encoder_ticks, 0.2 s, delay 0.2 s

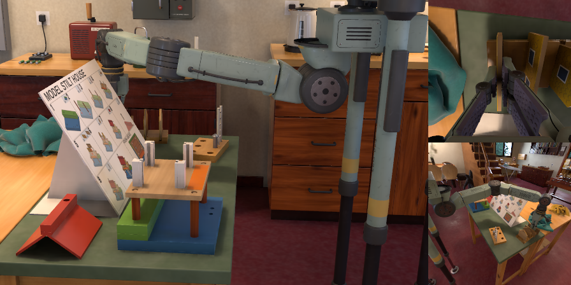R joints -4 100 96 69 78 89 24, 766 -324 51, 0 0 -100, -100 -3 0, 5. Torso joints 619. Base. Camera 485 1316 510, -1 -95 -30, -100 1 1
2008,3189,3136,2833,2938,3057,2317,5,619,0,0,2048

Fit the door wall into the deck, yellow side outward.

2009,3202,3128,2829,2929,3069,2319,0,619,0,0,2048
